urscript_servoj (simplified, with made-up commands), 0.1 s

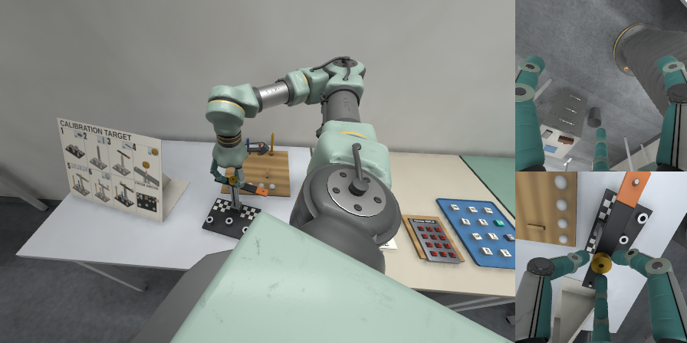R joints 94 80 -97 137 -126 104 108, 325 -353 192, 4 1 -100, -11 99 0, 34, tips 0 -25 146, 21 12 146, -22 13 147. L joints 124 56 -88 117 -110 137 -75, 360 274 430, 0 0 -100, 0 -100 0, 142, tips 0 82 147, 71 -41 147, -71 -41 147. Torso joints 414. Base. Head -59 48. Camera 65 -68 648, 34 -57 -75, -86 -52 0
right: servoj([1.6366, 1.3894, -1.6844, 2.3841, -2.1971, 1.8117, 1.8866])
right: rq_move(194)
right: set_thumb([0.000, -0.025, 0.146])
right: set_index([0.021, 0.012, 0.146])
right: set_middle([-0.022, 0.013, 0.147])
left: servoj([2.1661, 0.9789, -1.5299, 2.0438, -1.9192, 2.3949, -1.3172])
left: rq_move(0)
left: set_thumb([0.000, 0.082, 0.147])
left: set_index([0.071, -0.041, 0.147])
left: set_middle([-0.071, -0.041, 0.147])
set_torso([0.414])
set_base([0.000, 0.000, 0.0000])
set_head([-1.0263, 0.8414])

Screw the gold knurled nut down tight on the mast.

right: servoj([1.6615, 1.3897, -1.7135, 2.3854, -2.1941, 1.8032, 1.2278])
right: rq_move(192)
right: set_middle([-0.022, 0.012, 0.147])
set_base([0.000, 0.000, 0.0002])
